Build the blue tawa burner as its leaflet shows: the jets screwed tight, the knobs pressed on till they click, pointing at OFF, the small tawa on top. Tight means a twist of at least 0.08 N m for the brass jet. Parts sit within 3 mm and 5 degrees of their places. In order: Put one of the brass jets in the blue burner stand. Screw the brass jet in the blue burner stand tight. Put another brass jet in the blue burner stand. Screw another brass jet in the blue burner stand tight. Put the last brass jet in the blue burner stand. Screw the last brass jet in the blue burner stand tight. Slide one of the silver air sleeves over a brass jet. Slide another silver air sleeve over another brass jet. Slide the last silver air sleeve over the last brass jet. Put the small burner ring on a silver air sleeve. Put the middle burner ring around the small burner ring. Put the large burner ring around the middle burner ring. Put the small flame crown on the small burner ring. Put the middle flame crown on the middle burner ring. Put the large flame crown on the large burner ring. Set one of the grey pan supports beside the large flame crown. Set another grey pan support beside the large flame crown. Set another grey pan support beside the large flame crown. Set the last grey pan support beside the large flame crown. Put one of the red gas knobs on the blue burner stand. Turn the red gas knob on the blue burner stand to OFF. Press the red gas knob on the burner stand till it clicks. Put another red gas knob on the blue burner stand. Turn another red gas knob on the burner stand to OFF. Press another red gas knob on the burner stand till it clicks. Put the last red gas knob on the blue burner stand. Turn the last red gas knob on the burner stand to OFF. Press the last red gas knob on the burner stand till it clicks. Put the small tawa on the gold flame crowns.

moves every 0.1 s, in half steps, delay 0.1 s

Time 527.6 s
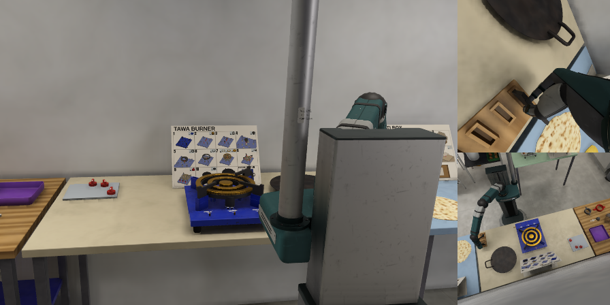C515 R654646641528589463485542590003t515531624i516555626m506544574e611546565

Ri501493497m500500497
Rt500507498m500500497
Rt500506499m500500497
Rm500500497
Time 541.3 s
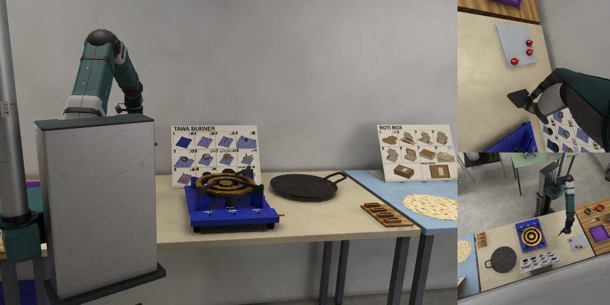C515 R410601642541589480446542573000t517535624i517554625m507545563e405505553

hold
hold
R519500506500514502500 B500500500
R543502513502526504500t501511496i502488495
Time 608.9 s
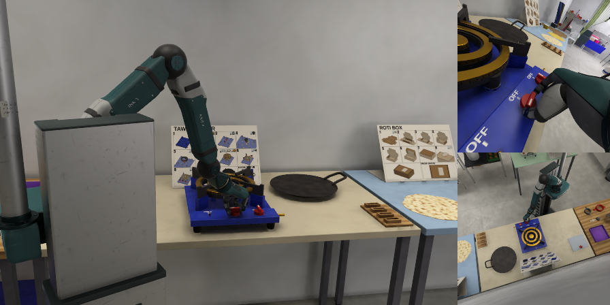C515 R507644582494594534598500519017t514524624i515568625m507545563e457514536

R498502496524524503500
R498502498526522501500
R498504498528522501500
R498504498528522499500
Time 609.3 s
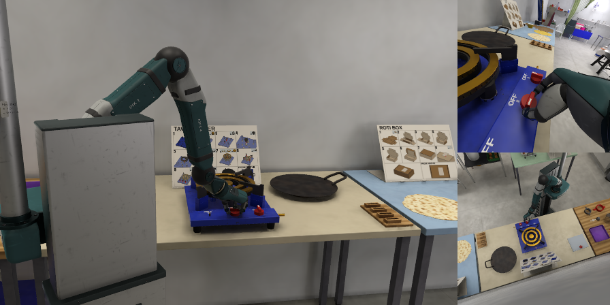C515 R507644581498587549600500504017t514524624i515568625m507545563e458516536

R498504498526518499500
R498502500518512500500
hold
hold
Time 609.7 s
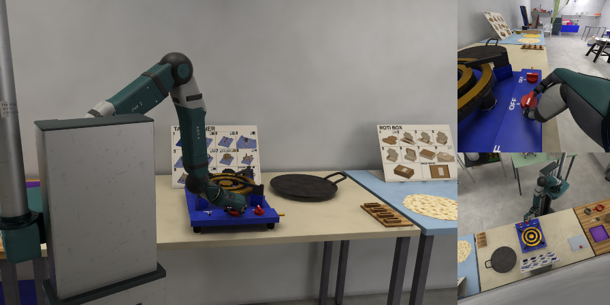C515 R507644581506577564600501490017t514524624i515568625m507545563e461519538

R500500500500500500500
hold
hold
hold
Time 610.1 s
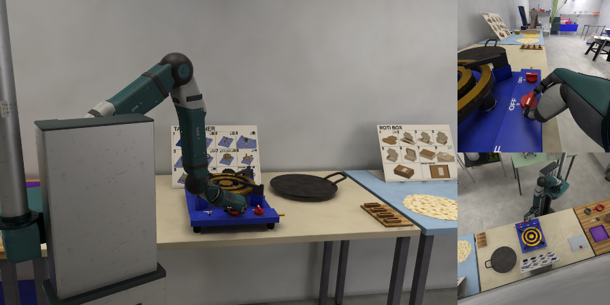C515 R507644581506577564599501490017t514524624i515568625m507545563e461519538

R500500500
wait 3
Ri503483495
Rt501508498i501492498
Rt500499500i500501500
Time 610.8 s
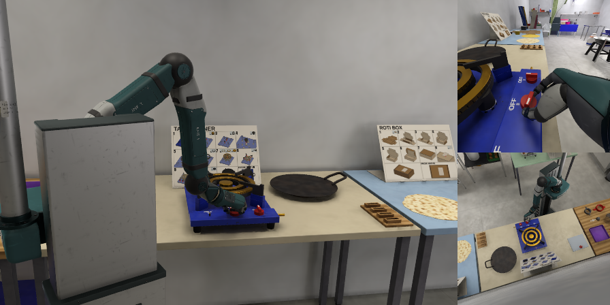C515 R507644581506577564600500490017t514524624i515568625m507545563e461519538

Rt500498500i500502500
Rt500496500i500504500
Rt500490500i500510500m500499503
Rt501490500i500510500m500499506
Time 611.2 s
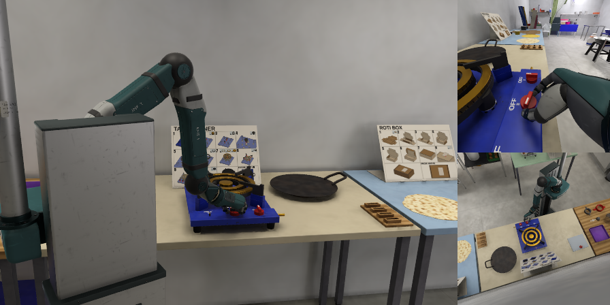C515 R507644581506577564600500490025t514519624i515574625m507545563e461519538

Rt501494500i500506500
Rm500500506
Rm500500506
hold
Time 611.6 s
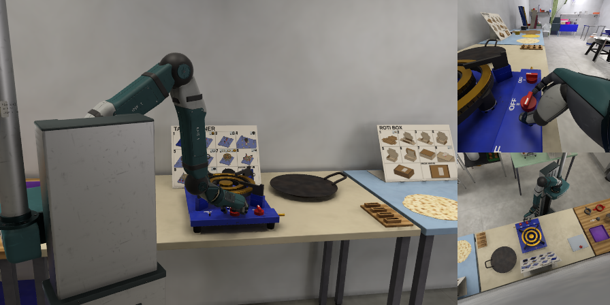C515 R507644581506577564600500490034t515513624i515580625m507544571e461519538

R500498502492494499500
R501498506480484500500
R503496508472478499500m500500501
R503496506470476499500
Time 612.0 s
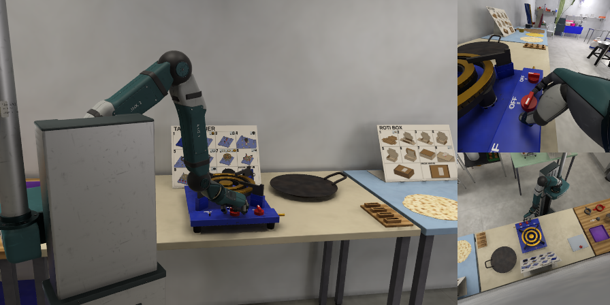C515 R507644581502583556600500497034t515513624i515580625m507544573e460518537

R502496504472476499500
R502498504472476499500
R501498506474474497500
R501498506474472495500
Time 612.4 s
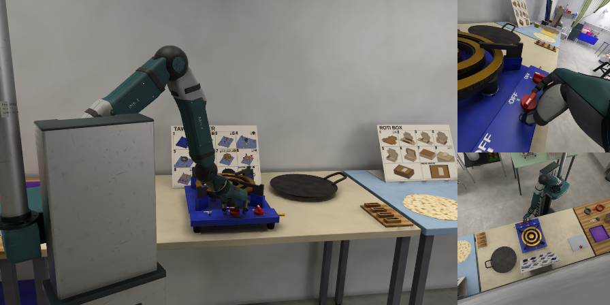C515 R507644582494593535598500518034t515513624i515580625m507544574e457514536

R502496504477472493500
R500498504477472493500
R499498506479470492500
R499500506479470492500
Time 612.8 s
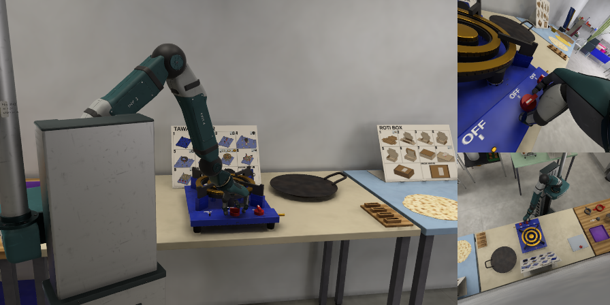C515 R507644582493598519593500536034t515513624i515580625m507544574e456513536

R498500504481470490500
R498498504483470490500
R498498504483470488500
R498500504483470488500
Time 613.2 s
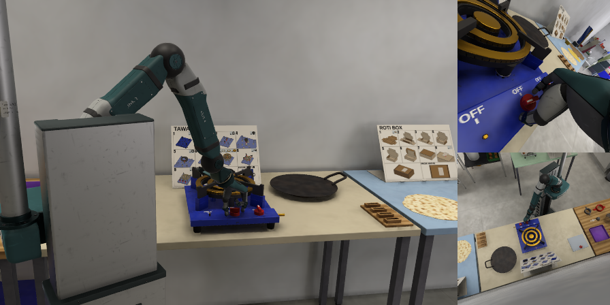C515 R507644582498600504583500556034t515513624i515580625m507544574e455513537

R498500504483470488500
R496500504485470486500
R496500504486470484500
R496500504486470482500
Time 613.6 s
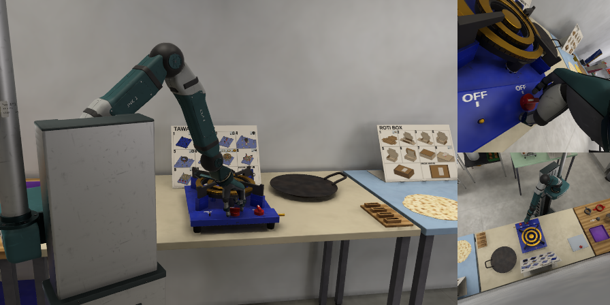C515 R507644582510599491566500575034t515513624i515580625m507544574e454513538

R496502502488470483500
R496502502488472481500
R494502501488472481500
R494500501488472479500
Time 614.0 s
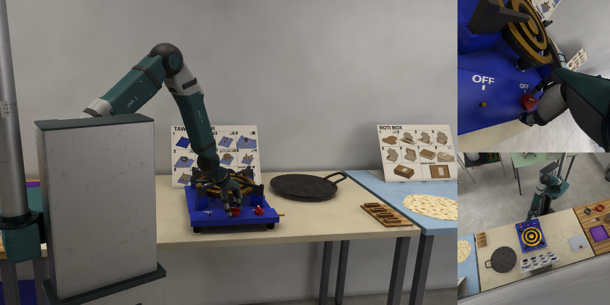C515 R507644582527595486548500588034t515513624i515580625m507544574e453513539

R494502499490472479500
R494502499490474477500
R498502500494480481500
hold
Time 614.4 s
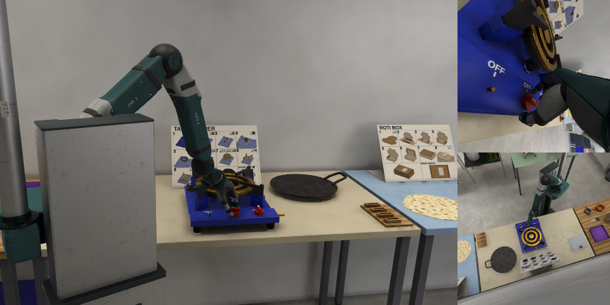C515 R507644582544589486531500595034t515513624i515580625m507544574e453514540

R500500500
hold
Rt500501500i500499500
Rt500505500i500495500
hold
Rt500505500i500495500
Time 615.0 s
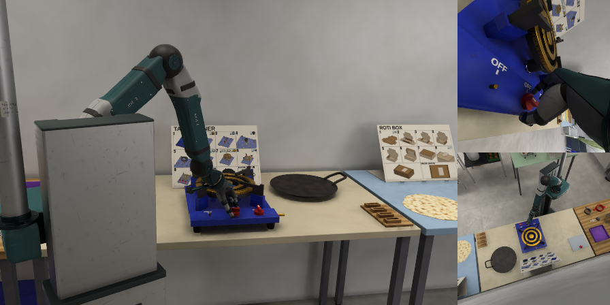C515 R507644583545588486530500595030t515515624i515577625m507544574e453514540

Rt500504500i500495500
Rt500504500i500495500
Rt500504500i500495500
Rt500504500i500495500
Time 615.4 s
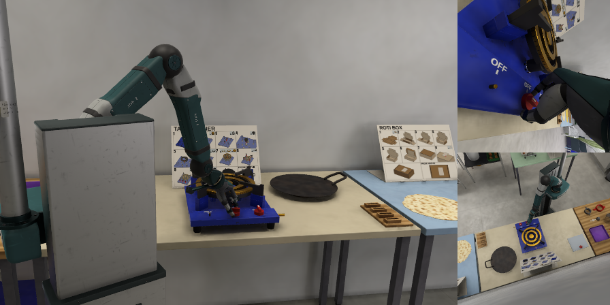C515 R507644583545588486530500595023t515520624i515572625m507544574e453514540

Rt500504500i500498500
Rt500504500i500501500
Rt500503499i501495499
Rt500507499i501489498m500500497
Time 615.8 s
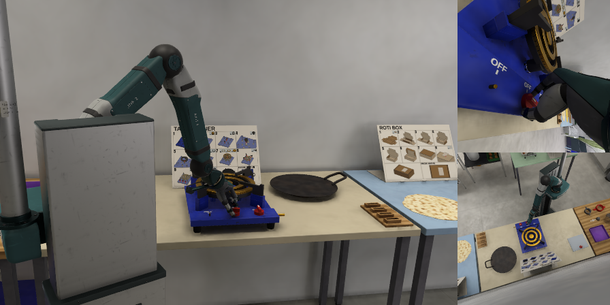C515 R507644583545588486530500595018t515524624i515571626m507544574e453514540

Rt501512497i502483496
Rt501513497i502485496m500500497
Rt501514497i502485496m500500497
Rm500500497
Rm500500497
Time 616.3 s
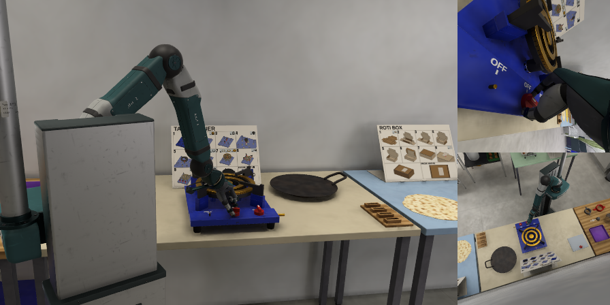C515 R507644583545588486530500595017t515524624i515568625m507544569e453514540

Rm500500497
R500498500501506506500
R502498500506516517500m500500497
R504498498508524521500
R504498498510526521500m500500497
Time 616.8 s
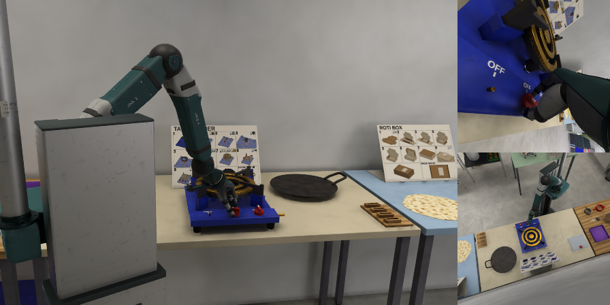C515 R507644583539591485535500594017t515524624i515568625m507544566e453514540

R504498498510528521500
R504500498512528521500
R504500498512528519500m500501499
R504500498512528517500
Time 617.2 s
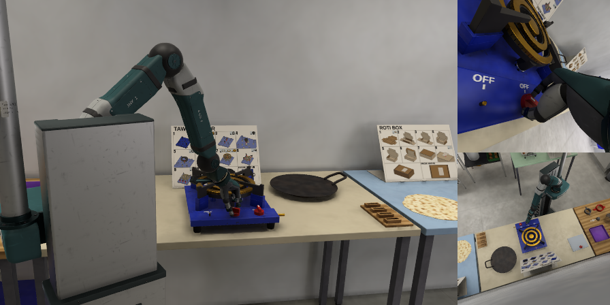C515 R507644582521597487554500584017t515524624i515568625m507544563e454513539

R502500498512528515500
R502500498514528516500
R502500496514530516500
R502500496515530514500
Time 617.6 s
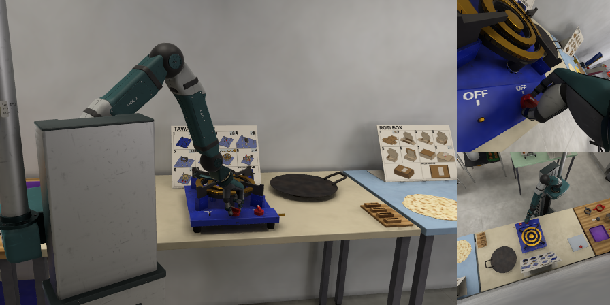C515 R507644582505600495572500569017t515524624i515568625m507545563e455513537

R502500496515528512500
R502500496517528512500
R500502496517530512500
R500502496519530510500
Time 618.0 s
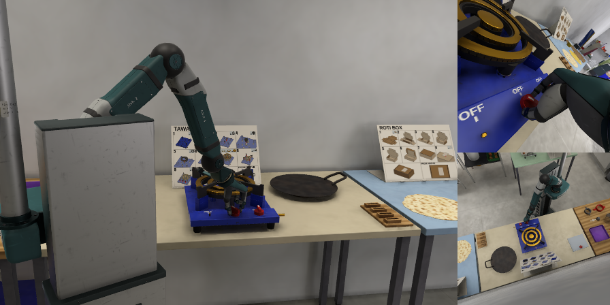C515 R507644582497600505584500554018t515524624i515568625m507545563e455513537

R500502496519528508500
R500502496519528508500
R498502496521528508500
R498502496521528506500
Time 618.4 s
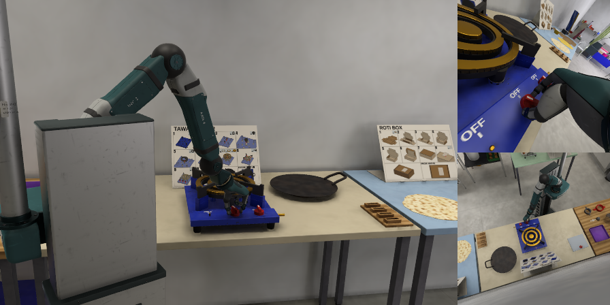C515 R507644582493598520594500535018t514524624i515568625m507545563e456513536

R498504496522526504500
R498504496524526505500
R498504496526526505500
R498504496526524503500
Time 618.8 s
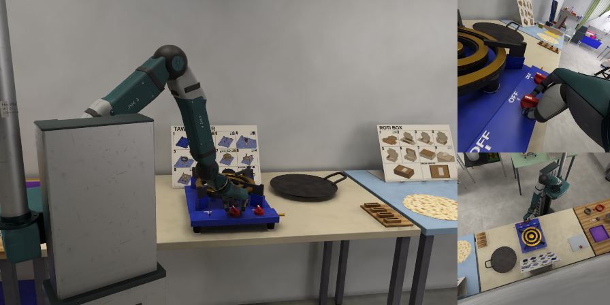C515 R507644582495591540599500513017t515524624i515568625m507545563e458515536

R498504496526524501500
R498504496528522501500
R498504496522516500500
hold
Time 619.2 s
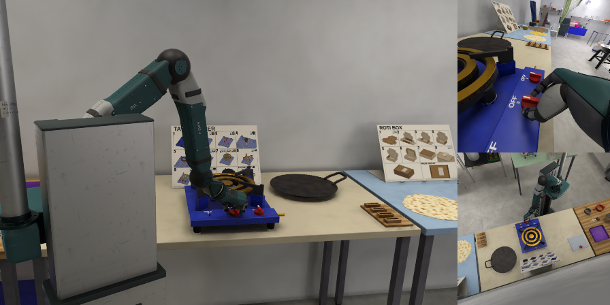C515 R507644581501583556600500498017t515524624i515568625m507545563e459517537

R500502500502502500500
hold
hold
R500500502494496499500
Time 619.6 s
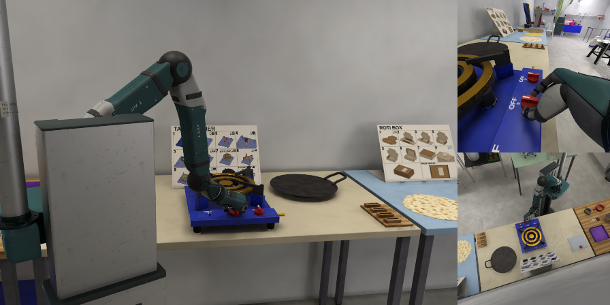C515 R507644581503580559600500494018t515524624i515568625m507545563e460518537

R500500504488490501500
R500500502488490501500
hold
hold
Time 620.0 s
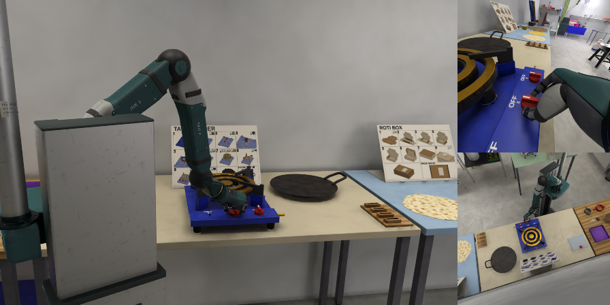C515 R507644581500584554600500499018t515524624i515568625m507545563e459517537

R500500502500500500500t502513497i502486497
Rt501506499i501493499
Rt500499500i500501500
Rt500497500i500502500
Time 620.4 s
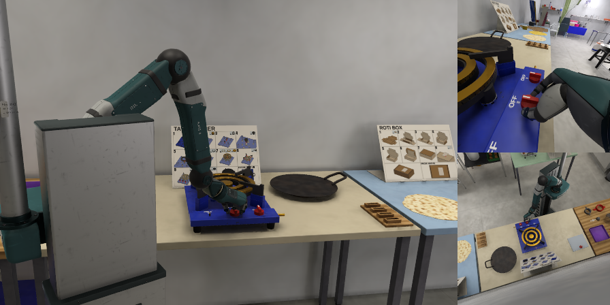C515 R507644581500584554600500499018t515524624i515569626m507545563e459517537

Rt500496500i500504500
Rt500490500i500511500m500499503
Rt500492500m500499506
Ri500506500
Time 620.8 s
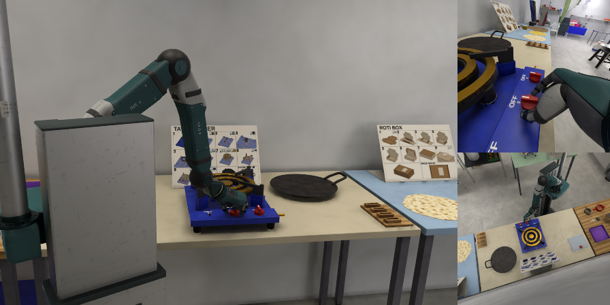C515 R507644581500584554600500499031t515515624i515579626m507544565e459517537

Rm499500506
Rm499500506
hold
R502496500494494499500m500500503
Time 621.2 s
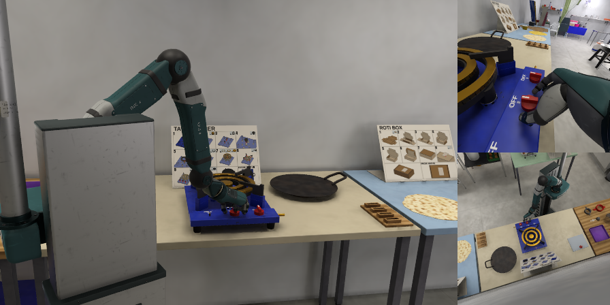C515 R507644581500584554600500499034t515513624i515580626m506544572e459517537

R502490502484486498500
R502486504478480498500
R502486504476476497500
R502488504476476495500
